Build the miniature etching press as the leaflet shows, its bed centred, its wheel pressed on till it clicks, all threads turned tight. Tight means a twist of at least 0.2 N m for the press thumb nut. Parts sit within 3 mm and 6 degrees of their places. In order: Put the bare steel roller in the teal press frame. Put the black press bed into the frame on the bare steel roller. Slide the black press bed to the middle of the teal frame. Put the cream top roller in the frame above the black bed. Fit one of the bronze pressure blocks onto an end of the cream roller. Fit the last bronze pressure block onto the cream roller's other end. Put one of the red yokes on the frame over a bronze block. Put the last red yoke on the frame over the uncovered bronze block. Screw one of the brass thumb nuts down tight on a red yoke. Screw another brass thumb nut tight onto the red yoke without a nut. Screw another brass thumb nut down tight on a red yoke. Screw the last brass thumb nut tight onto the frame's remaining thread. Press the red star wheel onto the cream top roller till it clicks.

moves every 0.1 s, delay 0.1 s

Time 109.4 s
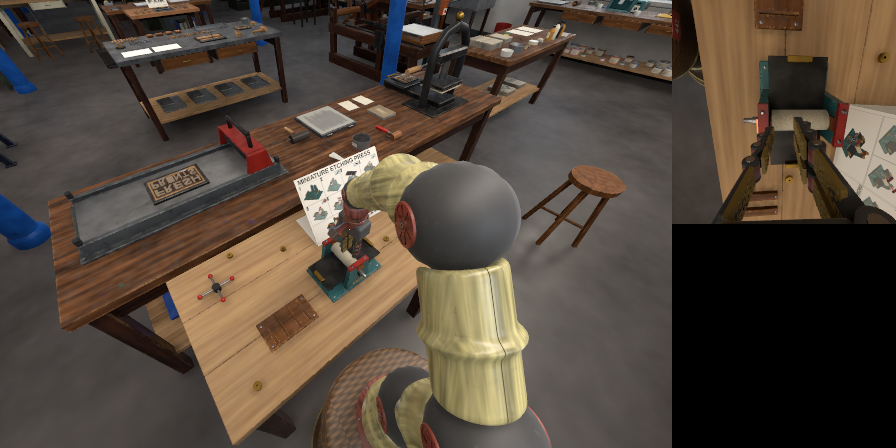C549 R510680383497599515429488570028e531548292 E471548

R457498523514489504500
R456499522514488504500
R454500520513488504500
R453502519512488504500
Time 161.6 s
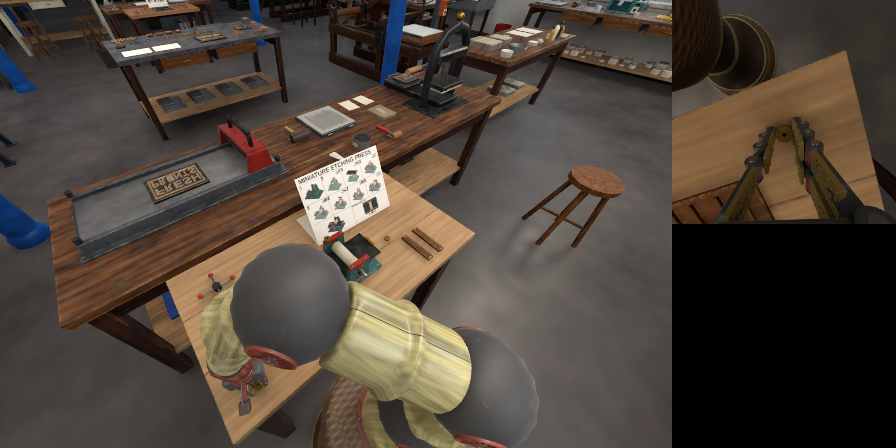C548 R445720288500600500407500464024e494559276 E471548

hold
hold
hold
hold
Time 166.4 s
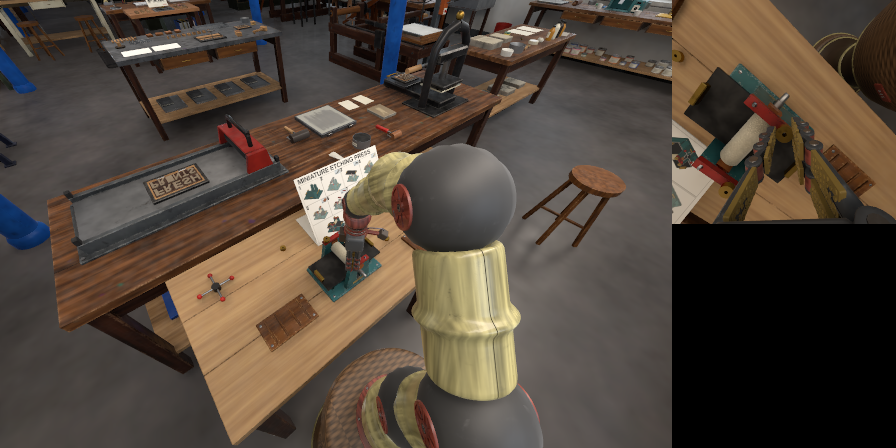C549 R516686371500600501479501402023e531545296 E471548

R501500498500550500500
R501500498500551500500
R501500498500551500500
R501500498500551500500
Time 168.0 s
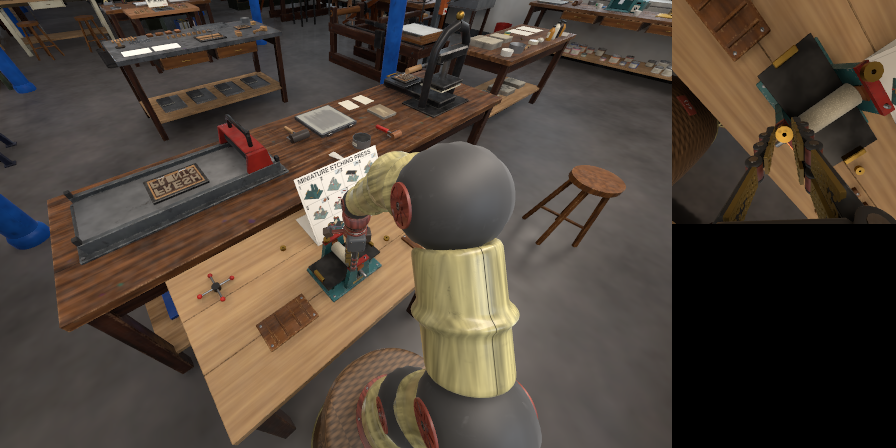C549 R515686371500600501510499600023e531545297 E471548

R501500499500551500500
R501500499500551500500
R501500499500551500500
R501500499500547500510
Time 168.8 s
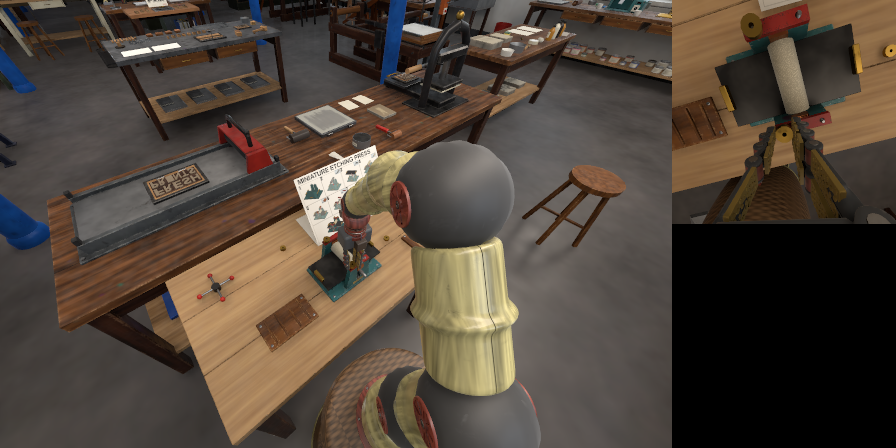C549 R515686371500600500590500544027e531545297 E471548

R501499499
R501498500500497500500
R501498500500478500500
R501498499500457501500
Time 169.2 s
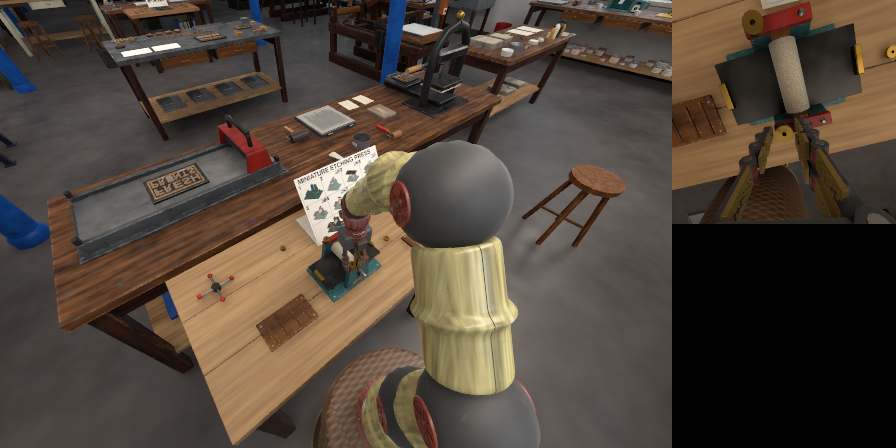C549 R516686371500600500583500556033e531545297 E471548

R500499498500447501500
R500499499501445500500
R501499499501445500500
R501498499500446500500
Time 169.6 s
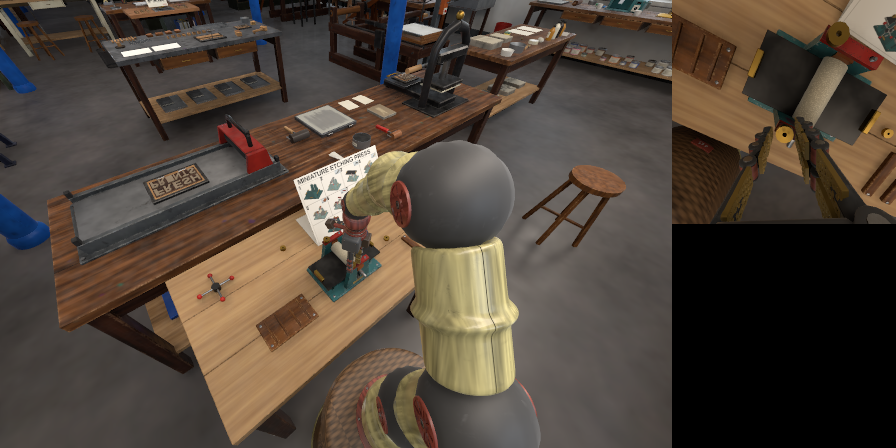C549 R516687371500600501516499599033e531545297 E471548

R501498499500446500500
R501499499500445500500
R501499499500445500500
R501498499500446500500
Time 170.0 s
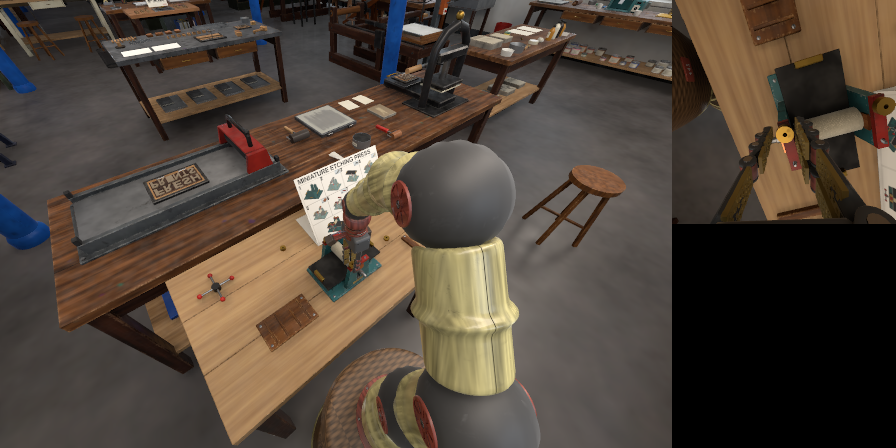C549 R516687371500600501439499579033e531545297 E471548

R501498499500446500500
R501499499500446500500
R501499499500445500500
R501499500500445500500
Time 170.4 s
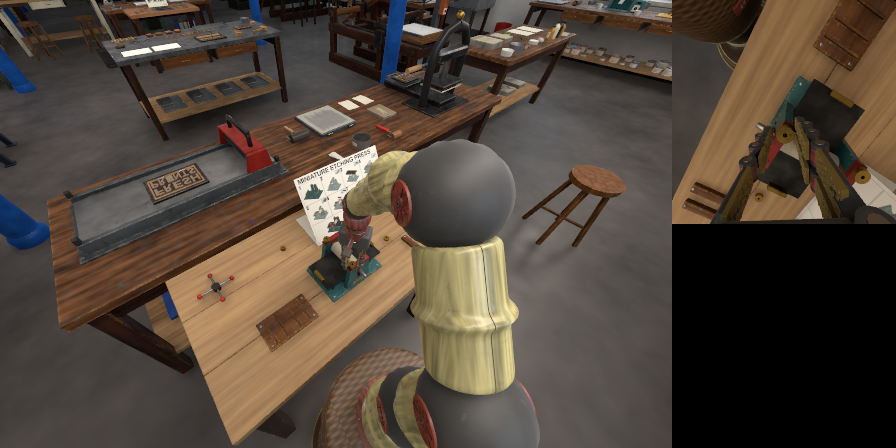C549 R516687371500600500400500509033e531545297 E471548

R501498500500446500500
R500498500501446500500
R500498499501445500500
R501499499500445500500
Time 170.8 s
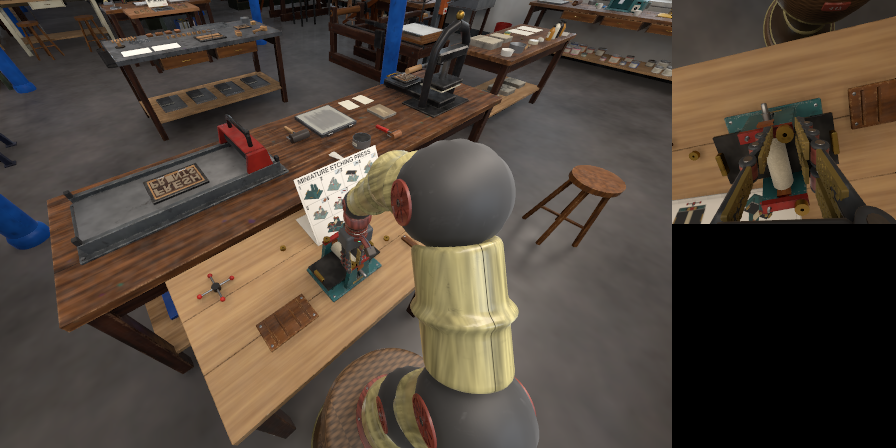C549 R516686371500600501426500433033e531545297 E471548

R501499499500446500500
R500499500500446500500
R500498500500445500500
R500498499500445500500
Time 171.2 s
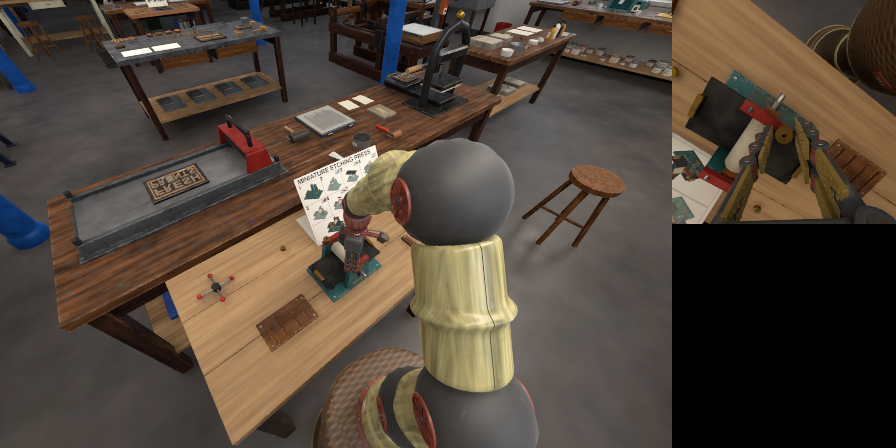C549 R516686371500600500499500400033e531545298 E471548

R500499499501446500500
R500499499501446500500
R501498499500446500500
R501498499500446500500
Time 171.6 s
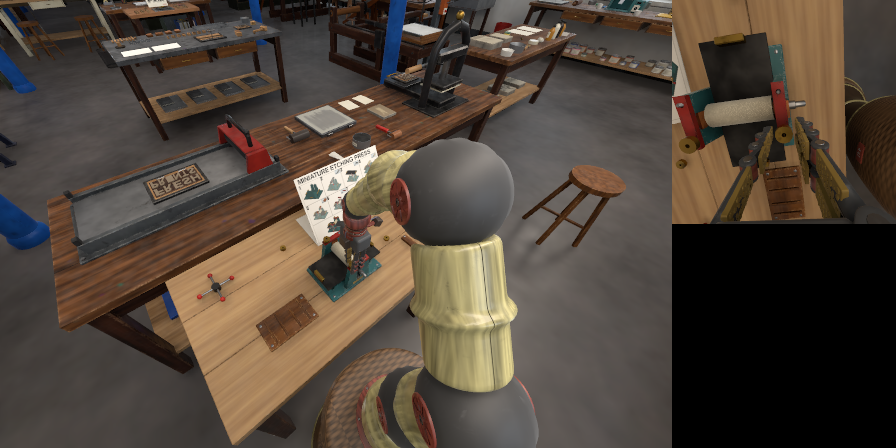C549 R516686371500600500572500431033e531545298 E471548

R500499499500445500500
R500499499500449500500
R500498499500468500500
hold
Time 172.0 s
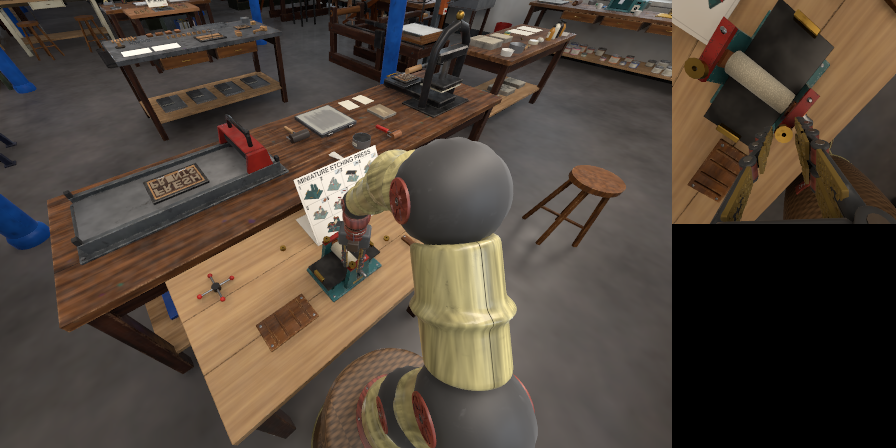C549 R516686371500600500600500492033e531544298 E471548

hold
R501499499500500500467
hold
hold
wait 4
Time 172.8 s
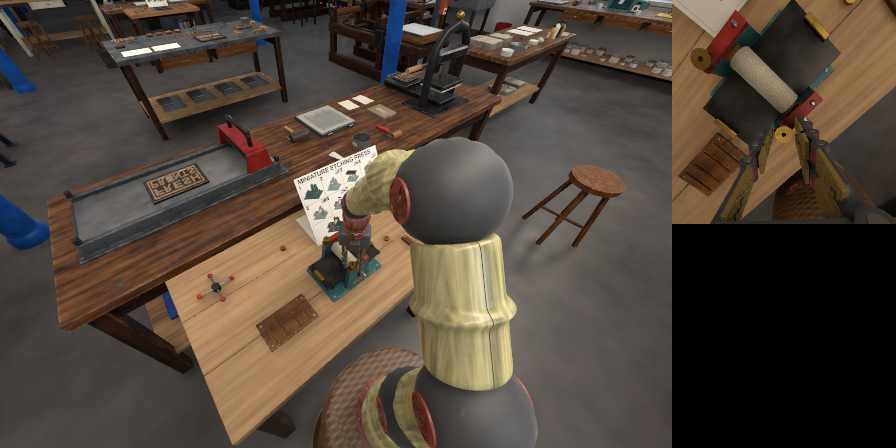C549 R516686371500600500600500493033e531545298 E471548

hold
hold
hold
hold
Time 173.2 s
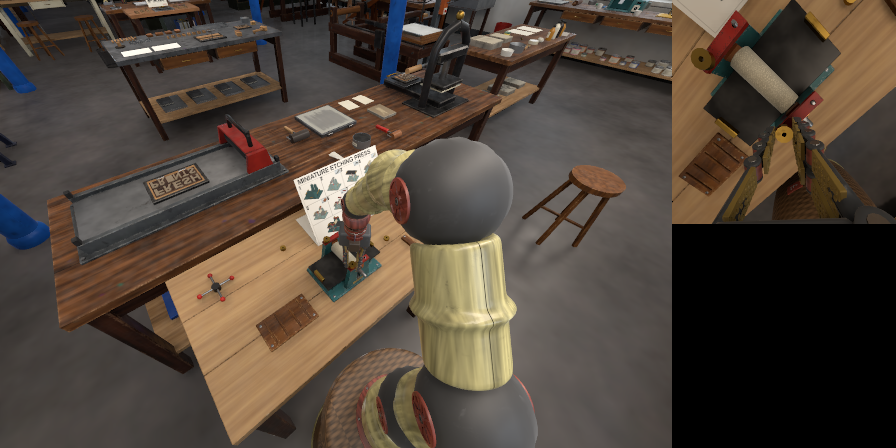C549 R516686371500600500600500493024e531545298 E471548

hold
hold
hold
hold
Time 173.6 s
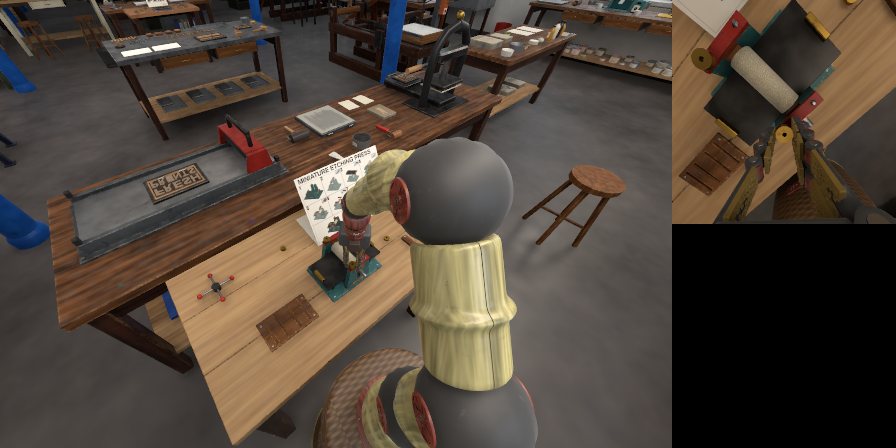C549 R516687371500600500600500493023e531544298 E471548

hold
R502498499500523500500
R502498499500546500500
R502498499500554500500
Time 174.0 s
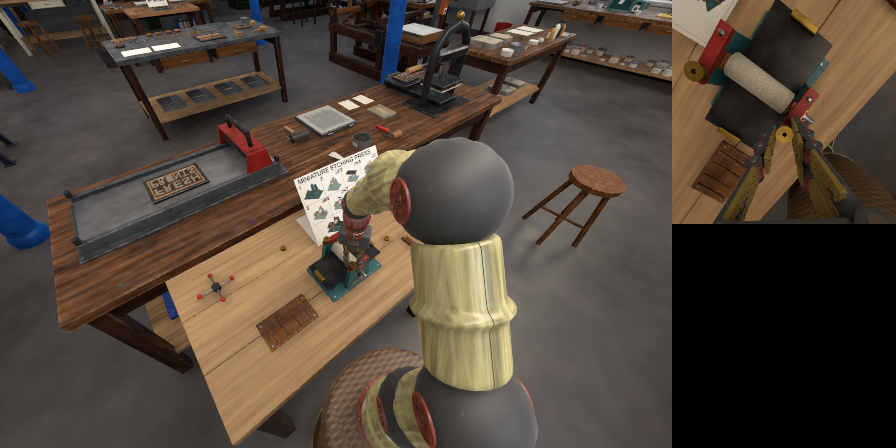C549 R516687371500600500592500461023e531544297 E471548

R502498499500555500500
R502498499500555500500
R502498499500555500500
R502498498500555500500
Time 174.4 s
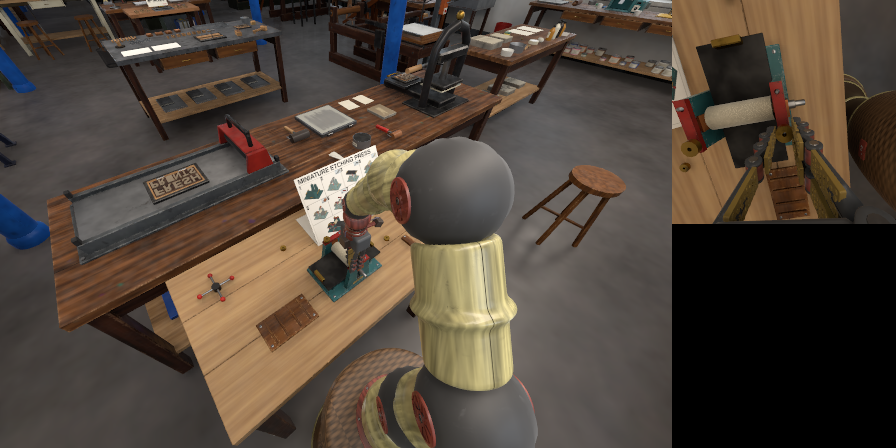C549 R516687371500600501534501406023e531544297 E471548

R502498498500555500500
R502498498500555500500
R502498498500556500500
R502498498500556500500
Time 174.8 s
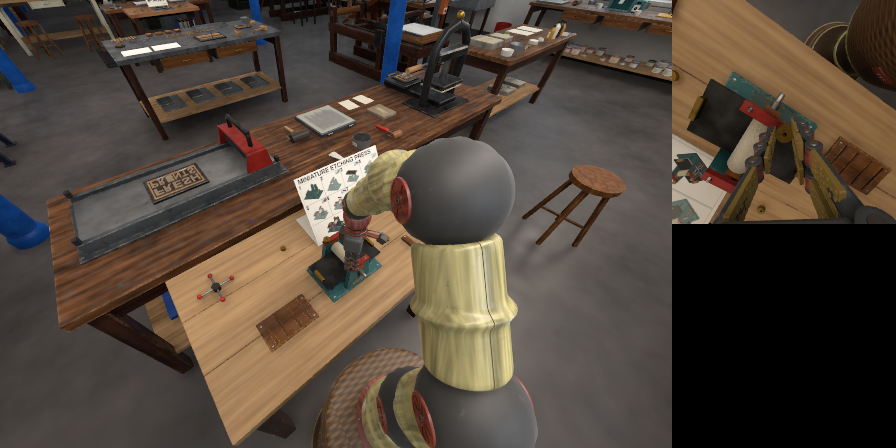C549 R516687371500600501454501411023e531544297 E471548

R502498498500555500500
R501498498500555500500
R501498498500555500500
R501498498500555500500
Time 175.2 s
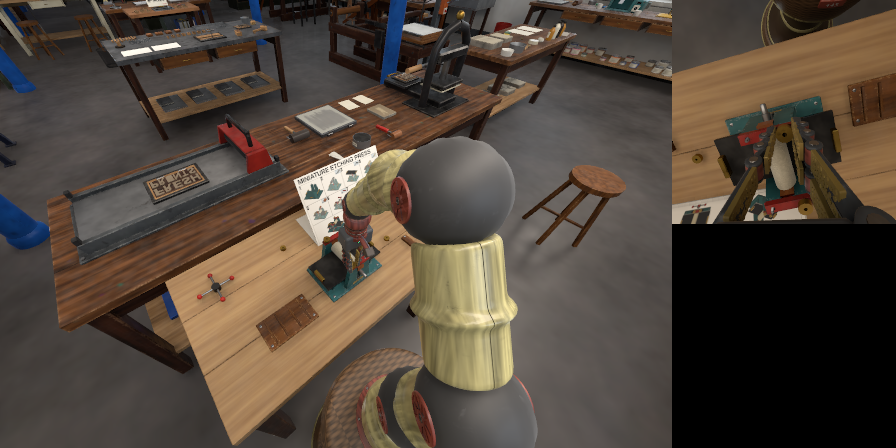C549 R516687371500600501404500473023e531544297 E471548

R501498498500555500500
R501498498500555501500
R501498498500554501500
R500498498500554500500
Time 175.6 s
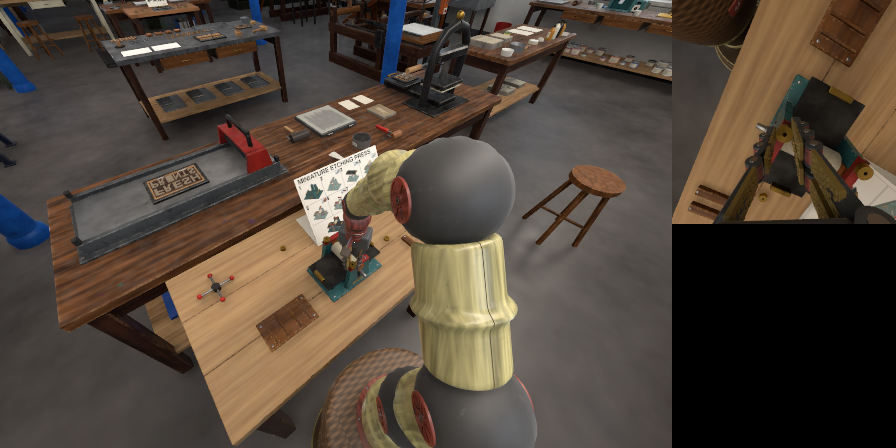C549 R516687371500600501415499552023e531544297 E471548

R500498498500555500500
R500498498500555501500
R500498499500555501500
R500498499500554500500
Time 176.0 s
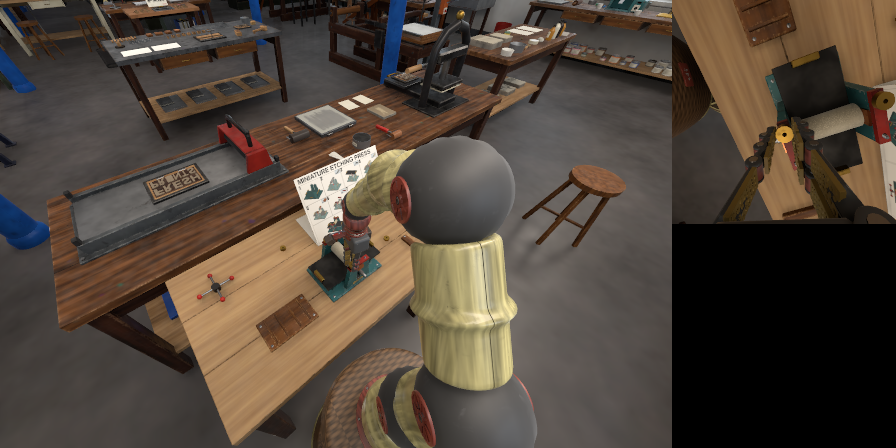C549 R516687371500600501481499598023e531544297 E471548

R500498499500554500500
R500498499500555500500
R501498499500555500500
R501498499500554501500
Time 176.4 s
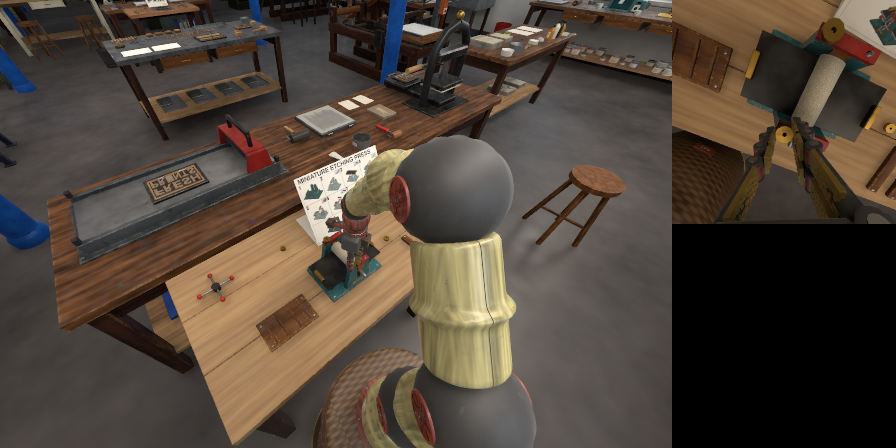C549 R516687371500600501559499581023e531544298 E471548

R501498499500551500510
R501498499500532500500
R501498499500511500500
hold
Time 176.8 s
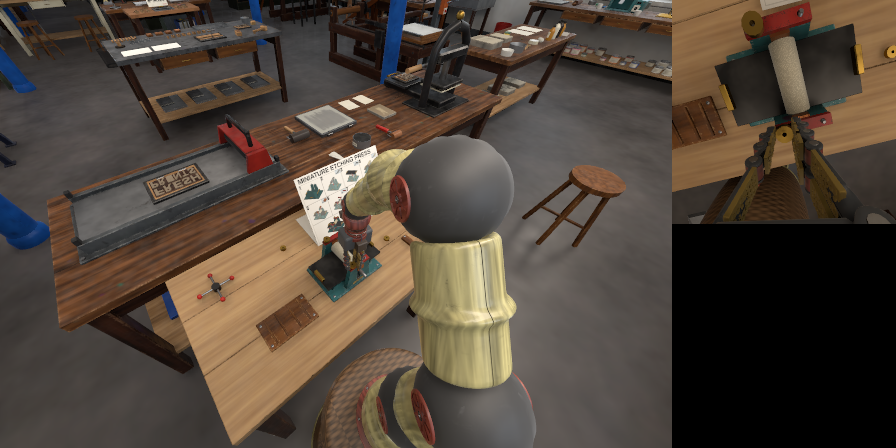C549 R516687371500600501590500544024e531544298 E471548

hold
hold
R500499500500496500500
R500499499500477500500
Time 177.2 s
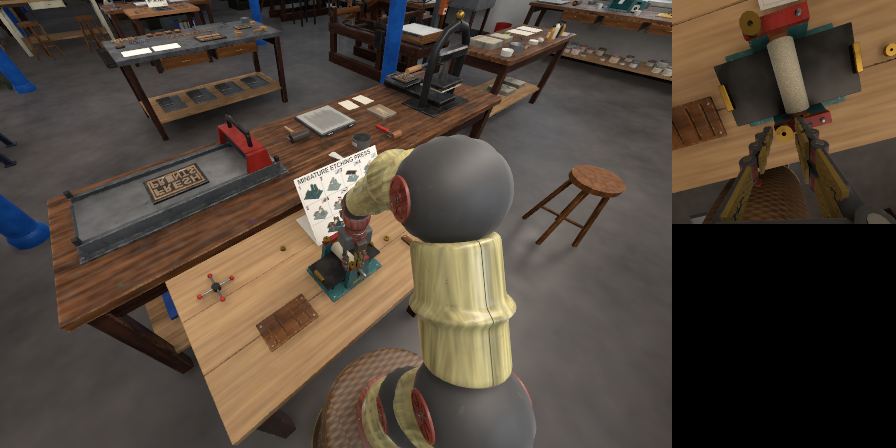C549 R515687371500600501589500546033e531544298 E471548

R501499499500457500500
R501498499500448500500
R501498499500446500500
R501499498500445500500
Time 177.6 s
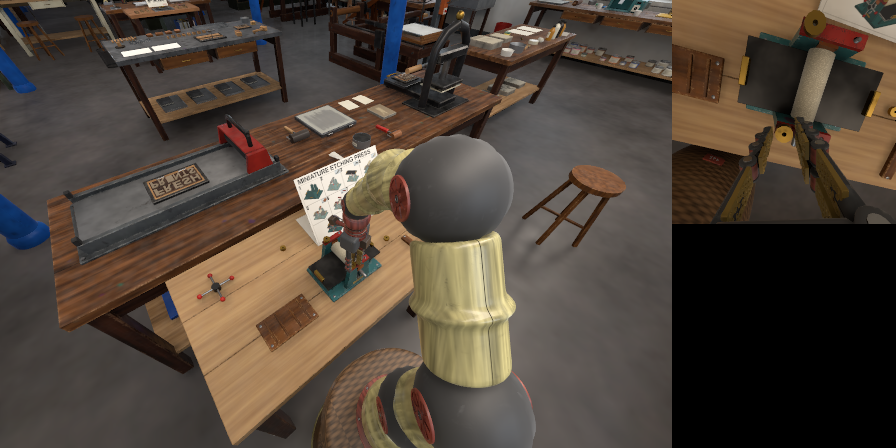C549 R516687371500600501537499593033e531544298 E471548

R501499499500445500500
R501498499500446500500
R501498499500446500500
R501498499500445500500
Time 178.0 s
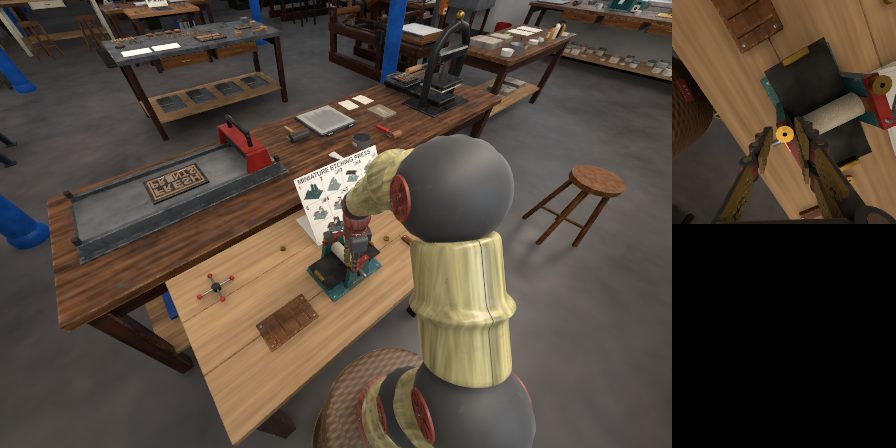C549 R516687371500600501457499590033e531544298 E471548

R501499499500445500500
R500499499500446500500
R500499499500446500500
R501498500500445500500
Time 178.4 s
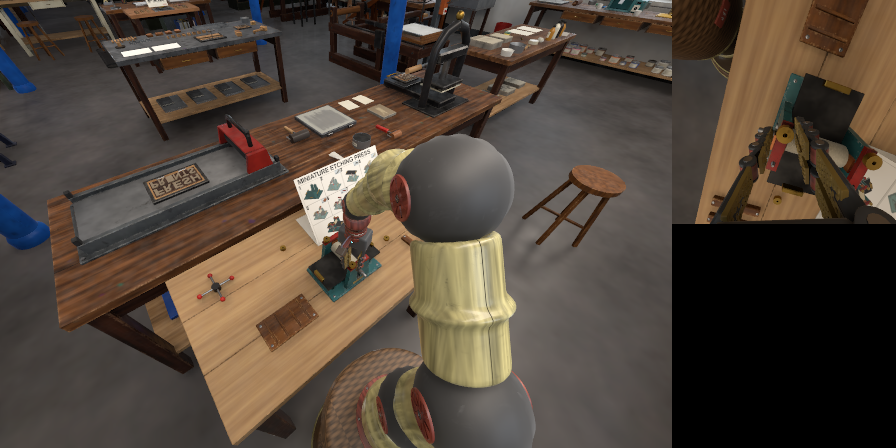C549 R516687371500600501404500529033e531544298 E471548

R501498500500445500500
R501498500500446500500
R501499499500446500500
R501499499500446500500
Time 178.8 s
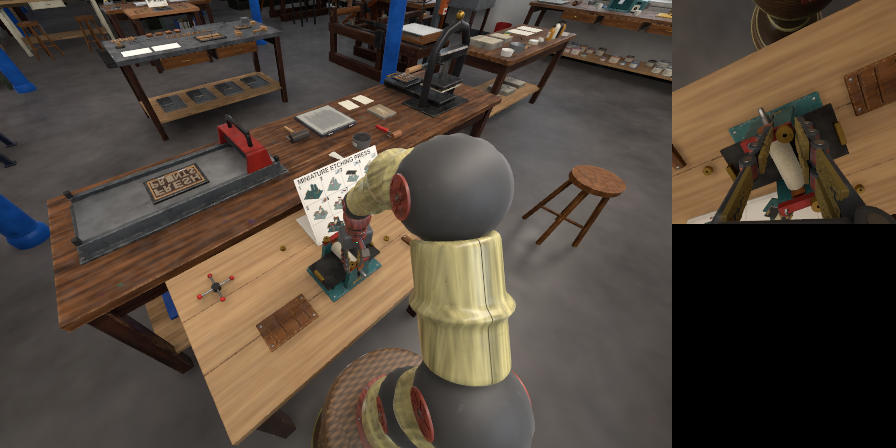C549 R516687371500600500413500450033e531544298 E471548

R500499499500445500500
R500498500500445500500
R500498500500446500500
R501499499501446500500
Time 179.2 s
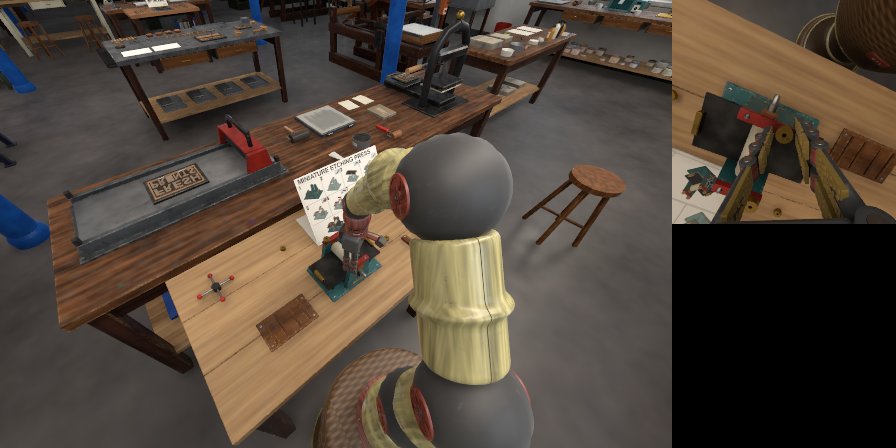C549 R516687371500600500478500403033e531544299 E471548

R501499499501445500500
R500498499500445500500
R500498499500446500500
R500499499500446500500
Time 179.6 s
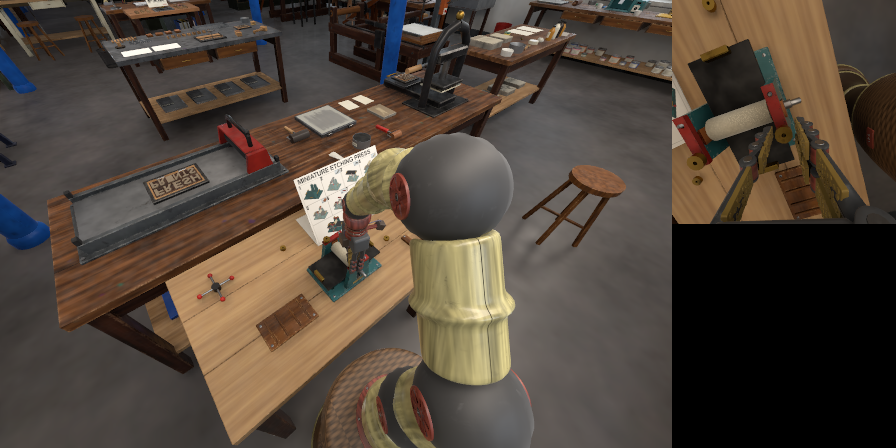C549 R516687371500600501556501417033e531544298 E471548

R500499499500446500500
R500498499500445500500
R500498499500449500500
R501499499500468500500
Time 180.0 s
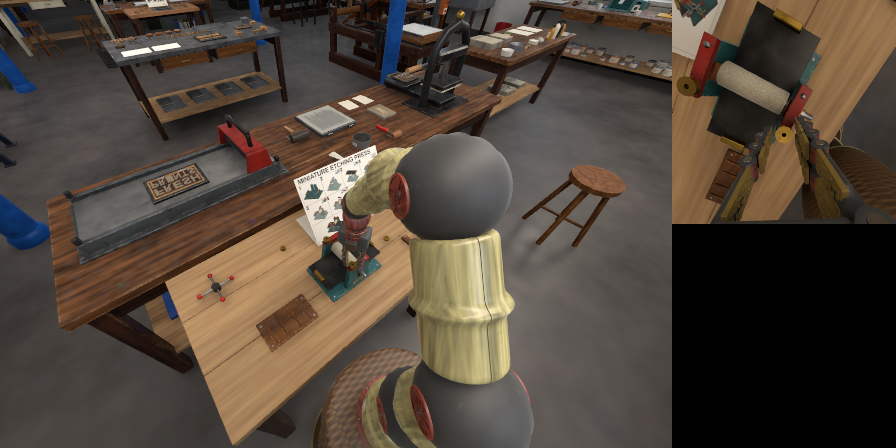C549 R515687371500600500599500483033e531544298 E471548

R501499499
hold
R500498499500500500467
hold
hold
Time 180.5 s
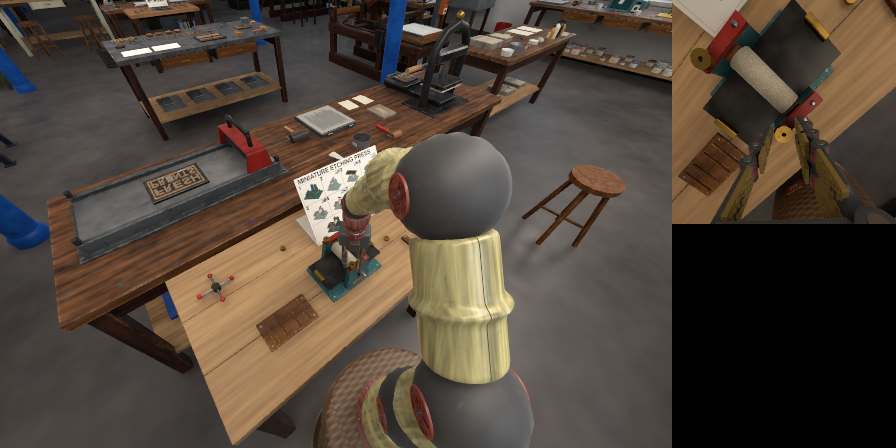C549 R515687371500600500600500494033e531544299 E471548

R501499499
hold
hold
hold
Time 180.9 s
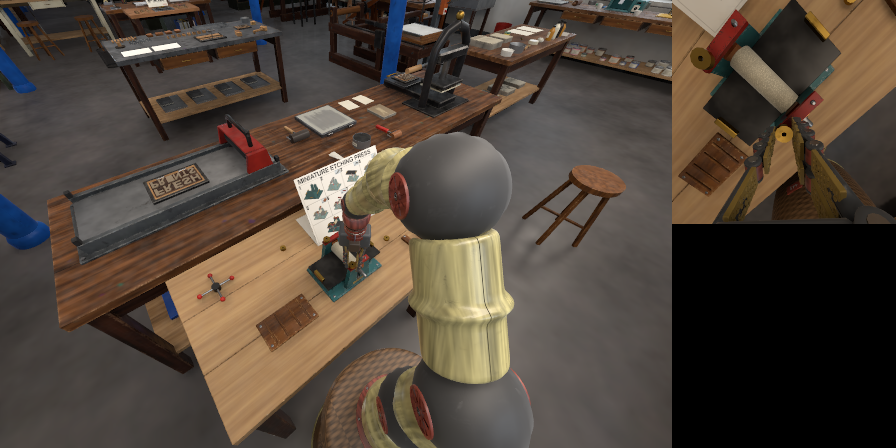C549 R516687371500600500600500493023e531544299 E471548

hold
hold
hold
R501499499501523500500
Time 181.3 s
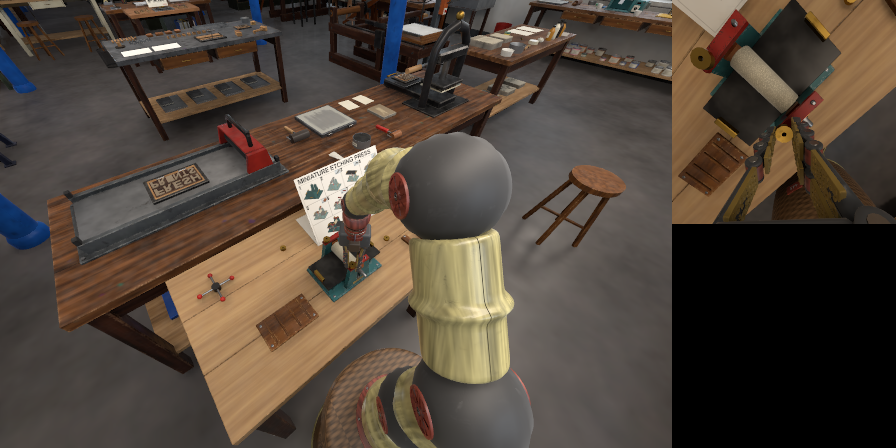C549 R516687371500600500600500493023e531544299 E471548

R501499499501546500500
R501499500500554500500
R502499500500555501500
R502499499500555501500
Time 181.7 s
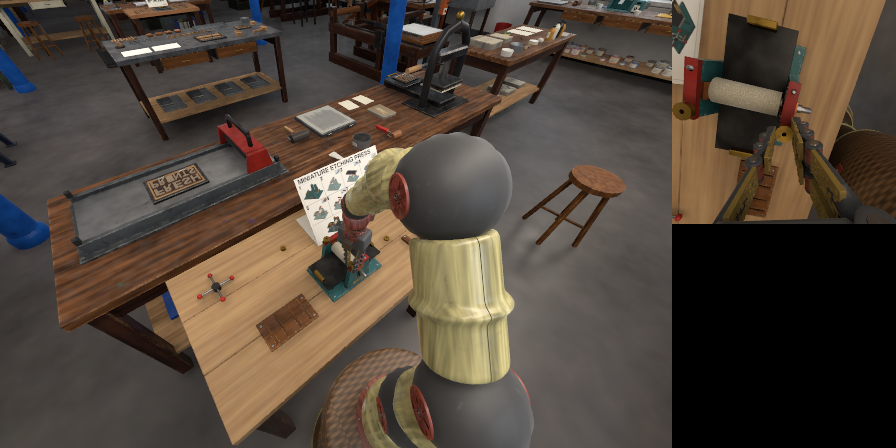C549 R516687371500600501568501427023e531544298 E471548

R502499499500554500500
R502499499500554500500
R502499499500555500500
R502499499500555500500
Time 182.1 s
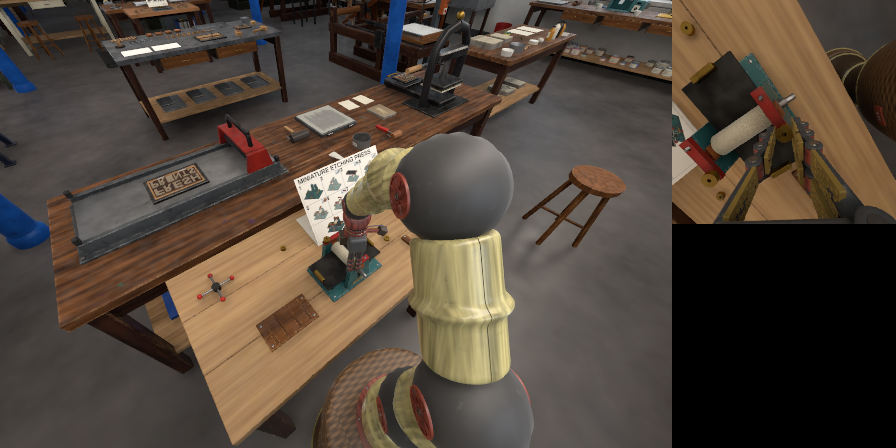C549 R516687371500600501493501400022e531544298 E471548

R502498498500554500500
R502498498500554500500
R502499498500555500500
R502499498500555500500
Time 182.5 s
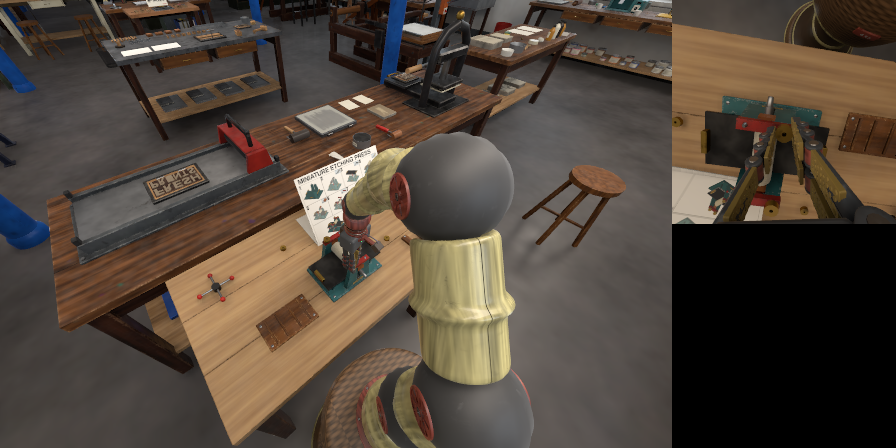C549 R516687371500600501422501437022e531544298 E471548

R502499498500554500500
R502499498500554500500
R501498497500555501500
R501498497500555501500
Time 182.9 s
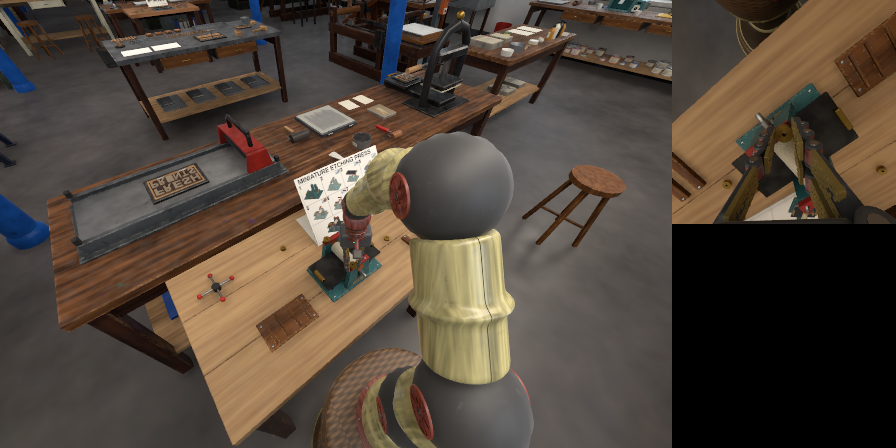C549 R516687371500600501401500514023e531543298 E471548

R501498497500555500500
R501498498499554500500
R501498498500554500500
R500498498500555500500
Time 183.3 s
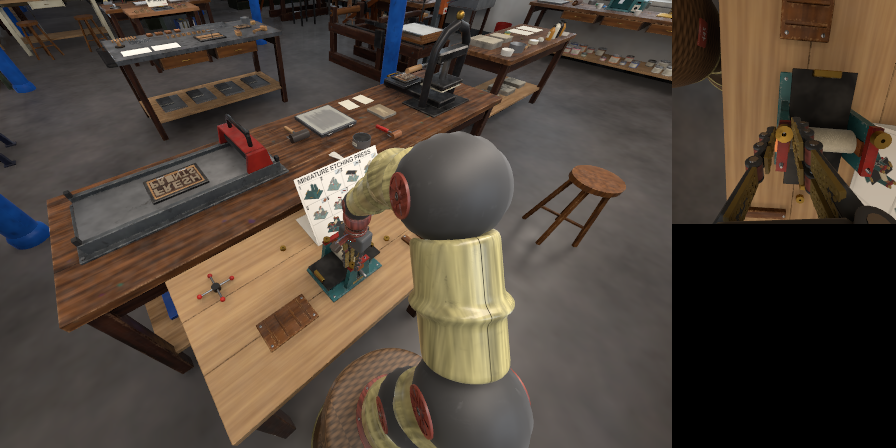C549 R516687371500600501443499582022e531543298 E471548

R500498498500555500500
R500498498500554500500
R500498498500554501500
R500498499500555501500
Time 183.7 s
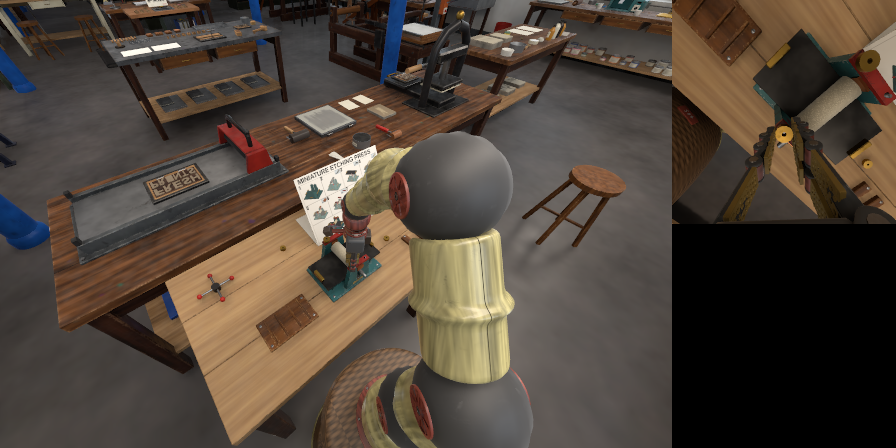C549 R516687371500600501521499598022e531543298 E471548

R500498499500555500500
R500498499500555500500
R500498499500551500510
R500498499500531500500
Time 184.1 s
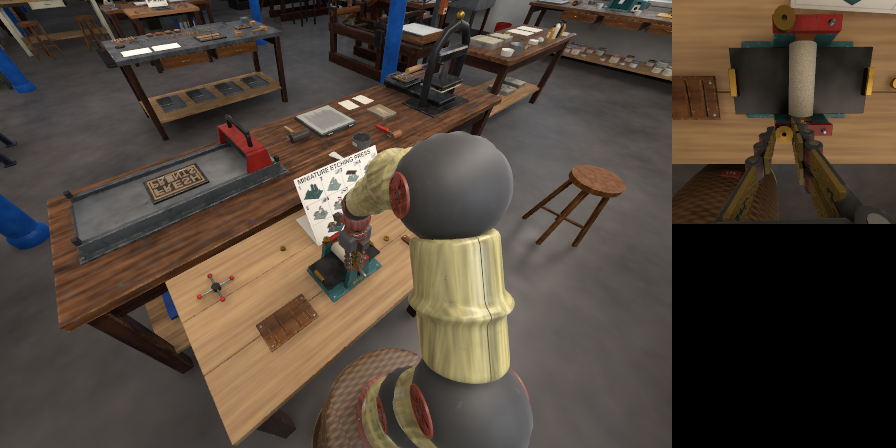C549 R516687371500600501585500552022e531543298 E471548

R501498499500511500500
hold
hold
hold
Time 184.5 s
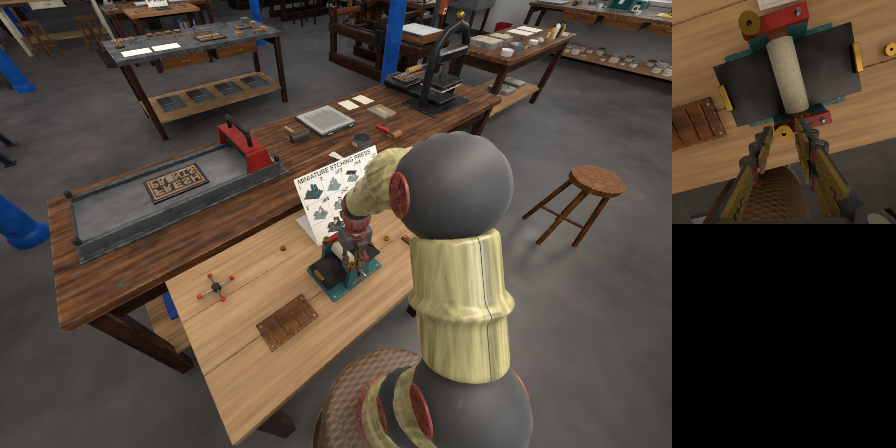C549 R516687371500600501590500544033e531543298 E471548

R500499499500496500500
R500499499500477500500
R500499499500457500500
R501499499500448500500
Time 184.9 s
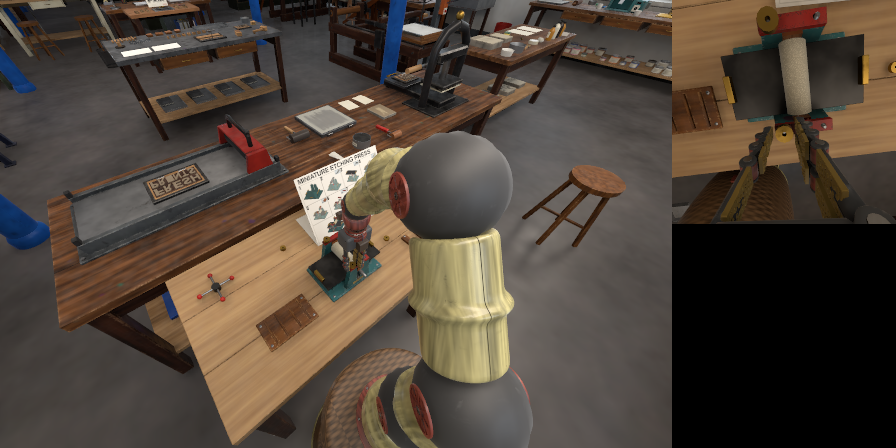C549 R515687371500600501571499571033e531543299 E471548

R501498499500446500500
R501498499500445500500
R501498499500445500500
R501499499500445500500
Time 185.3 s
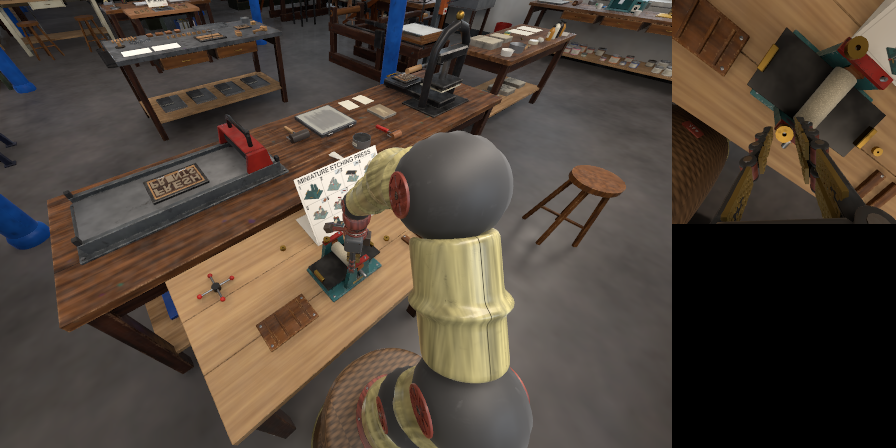C549 R516687371500600501496499600033e531543298 E471548

R501499499500446500500
R501499499500446500500
R501498499500446500500
R501498499500445500500
